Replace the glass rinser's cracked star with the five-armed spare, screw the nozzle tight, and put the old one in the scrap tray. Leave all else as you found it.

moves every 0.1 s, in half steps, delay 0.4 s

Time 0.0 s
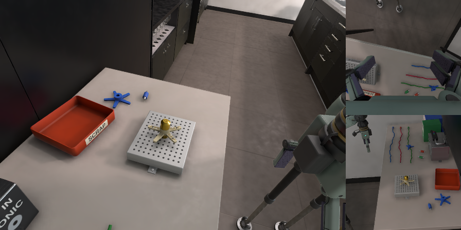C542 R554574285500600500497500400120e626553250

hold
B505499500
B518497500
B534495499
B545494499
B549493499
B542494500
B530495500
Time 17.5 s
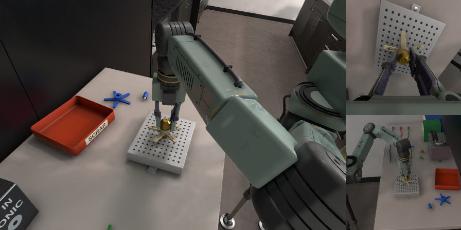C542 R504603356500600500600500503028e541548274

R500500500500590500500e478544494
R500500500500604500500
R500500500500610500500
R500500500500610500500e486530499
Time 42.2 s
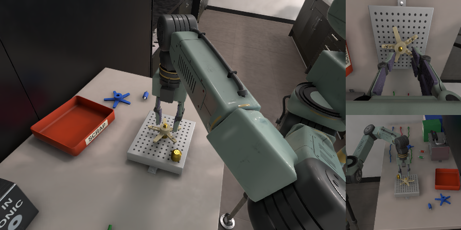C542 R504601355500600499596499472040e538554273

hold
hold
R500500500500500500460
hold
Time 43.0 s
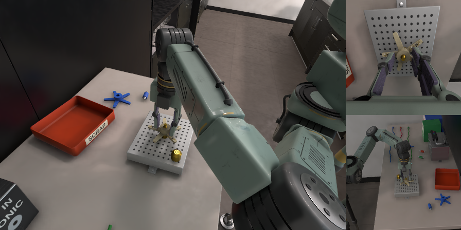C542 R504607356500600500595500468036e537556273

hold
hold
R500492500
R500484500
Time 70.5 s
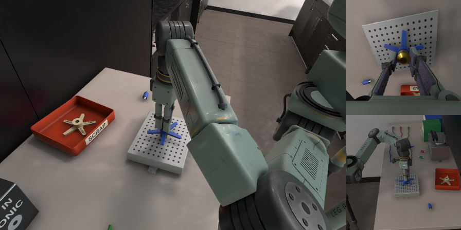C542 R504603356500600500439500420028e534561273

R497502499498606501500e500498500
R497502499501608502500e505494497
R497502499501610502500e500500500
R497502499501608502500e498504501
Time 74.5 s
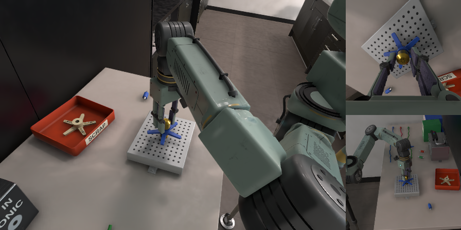C542 R504603356500600500434500425034e538552273

R500500500500390500500e503494501
R500500500500390500500e500500500
R500500500502390499500e500500500
R500500500502392499500e500502500
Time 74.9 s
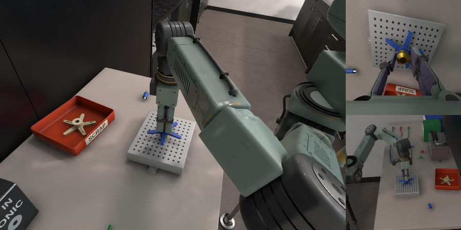C542 R504603356500600500509500400034e538553273

R500500500500394500500e505490502
R500500500500390500500e504492502
R500500500500400500500
R500500500500438500500
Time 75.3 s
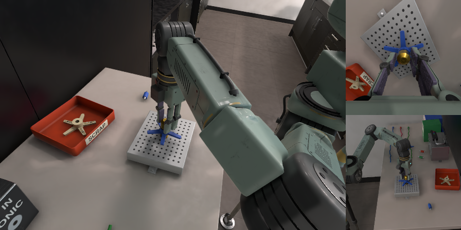C542 R504603356500600500579500439034e539552273

hold
hold
hold
R500500500500508500466
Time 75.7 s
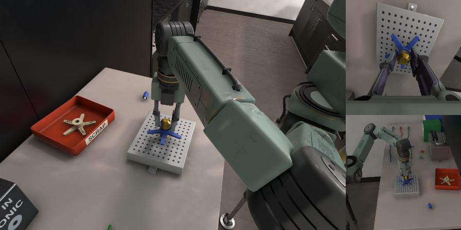C542 R504603356500600500600500502034e540548274

R500500500500524500500
R500500500500558500500
R500502500500590500500
R500502500500604500500
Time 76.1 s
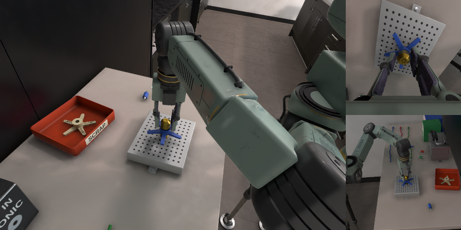C542 R504603356500600500600500501034e540549274

R500502500500608500500e475550500
R500502500500608500500e491518500
R499502498500610500500e498504501
R499502498500608500500e502498499
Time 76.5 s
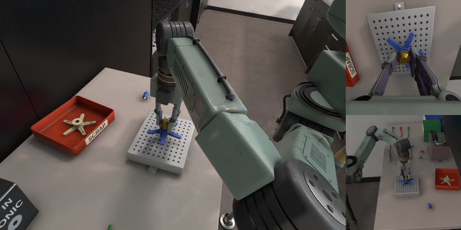C542 R504603356500600500584500446028e535558273

R499502498500610500500e497506502
R499502498500608500500e498504501
R499502498500608500500e502498499
R499502498500610500500e500500500
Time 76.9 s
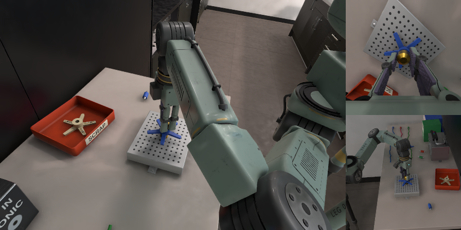C542 R504603356500600500518500402028e534561273

R499502498501610502500e503496501
R499502498501606502500e498506501
R497502499500608500500e500498500
R497502499500610500500e498500501
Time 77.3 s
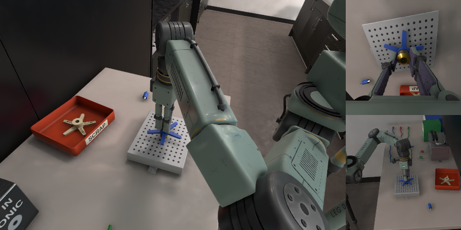C542 R504603356500600500440500420028e534561273

R497502499501608502500e502500499
R497502499501608502500e503496501
R497502499501610502500e500502500
R498502501501610502500e499504498
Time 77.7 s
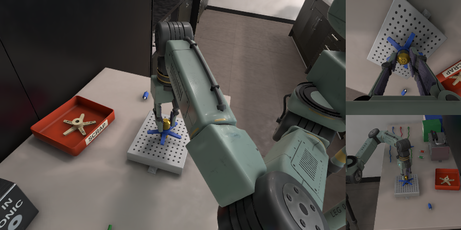C542 R504603356501600500401501488028e534561273

R498502501501608502500e497506499
R498502501501608502500e503496498
R498502501501608502500e502500499
R498502501501608502500e502500499
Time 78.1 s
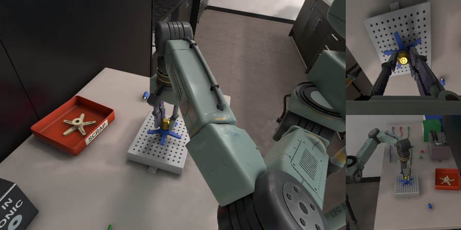C542 R504603356501600500423501564028e534561273

R500502500503608501500e501508497
R500502500503608501500e502504496
R500502500503610501500e495520498
R500502500503610501500e486540499
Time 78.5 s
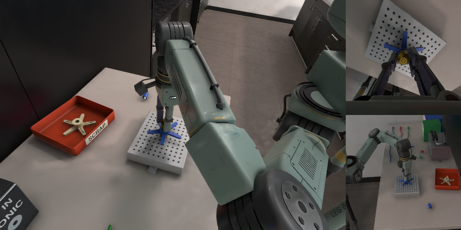C542 R504603356501600499494501600028e533561274

R500502500502602499500
R500502500502564499500
hold
hold
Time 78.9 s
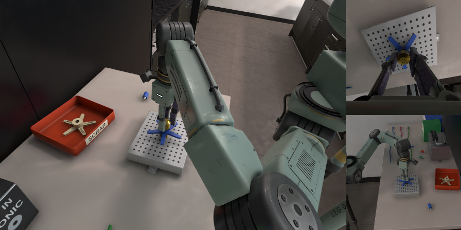C542 R504604356500600499569501573028e532565274

hold
R500500500502490499510e513476495
R500500500502476499506e526450492
R500500500502442499500e528448493
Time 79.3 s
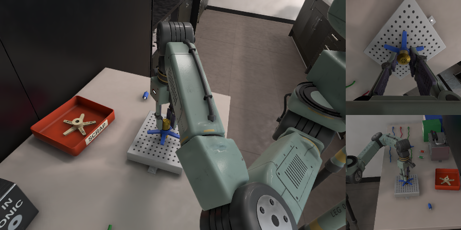C542 R504604356499600499586501550028e530569274

R500500500502410499500e526452497
R500500500500394500500
R500500500500392500500
R500500500500392500500
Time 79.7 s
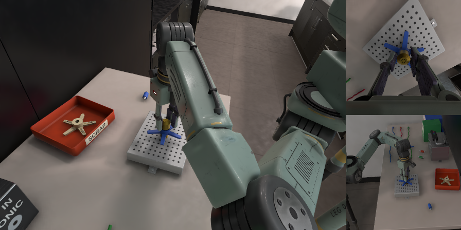C542 R504604356500600500574501568034e534561273

R499500498500390500500e512480500
R500498500502392499500e501502497
R500500500502392499500e496510498
R500500500500392500500e501498502
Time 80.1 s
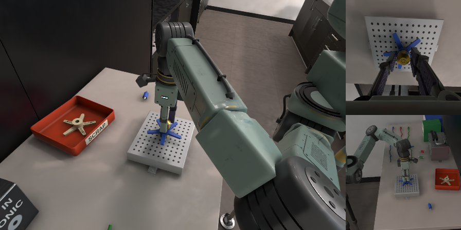C542 R504604356500600499502501600034e538552274

R500500500500394500500e498504501
R500500500500394500500e500500500
R500500500500390500500e500498500
R500500500500392500500e500502500
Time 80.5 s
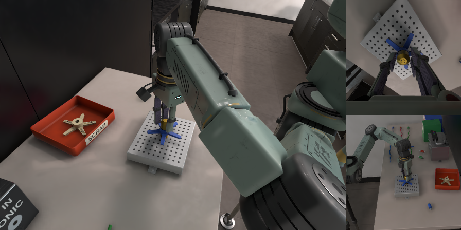C542 R504604356500600500429500570034e539552273

R500500500500390500500e497506499
R500500500500392500500e496506500
R501500502500392500500e496506500
R501500502502392499500e502500499
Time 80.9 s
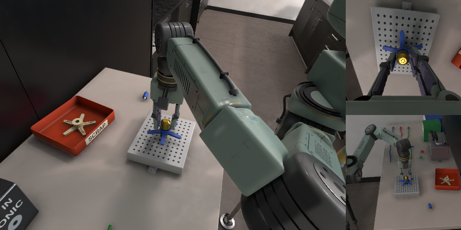C542 R504604356500600500400500497034e539552273

R500500500502392499500e500502500
R499500498499392498500e500498500
R500500500499392498500e498500501
R500500500500390500500e505490502
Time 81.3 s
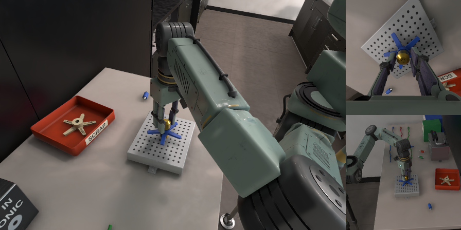C542 R504604356500600500433500426034e538553273

R500500500500390500500e504494500
R500500500500390500500e496510498
R500500500500392500500e497506499
R500500500500394500500e500500500
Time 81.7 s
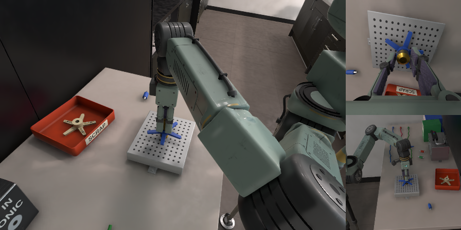C542 R504604356500600500507500400034e538552273

R500500500500390500500
R500500500500392500500e505488502
R500500500500398500500
R500502500500436500500e506490499
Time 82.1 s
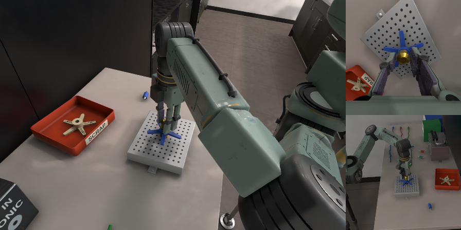C542 R504604356500600500578500437034e538553273

R500500500500476500500
hold
hold
R500500500500510500466
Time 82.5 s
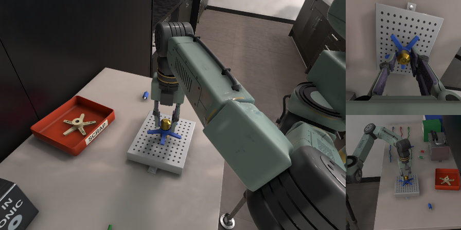C542 R504604356500600500600500500034e540549274

R500500500500524500500
R500500500500558500500
R500500500500590500500
R499500498500606500500e474552499
